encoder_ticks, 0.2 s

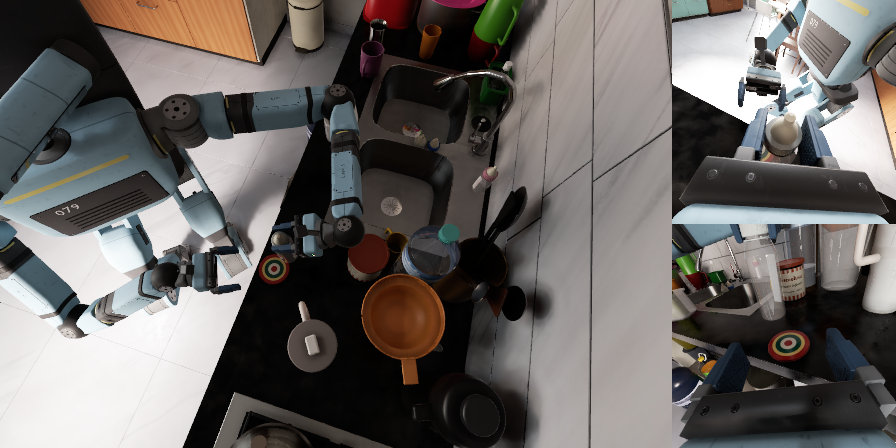R joints 36 0 -63 110 -155 37 11, 435 234 981, 32 94 -8, 95 -32 0, 94. L joints 83 75 -79 103 -18 91 -81, 463 374 1102, -43 -85 -29, -90 43 8, 40. Torso joints 221. Camera 768 356 1871, -33 19 -92, 47 88 1
2455,2053,1335,3295,279,2468,2176,94,2990,2907,1144,3219,1845,3081,1125,40,221

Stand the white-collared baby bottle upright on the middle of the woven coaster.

2455,2053,1334,3295,278,2469,2176,94,2965,2871,1152,3238,1846,3047,1079,34,221
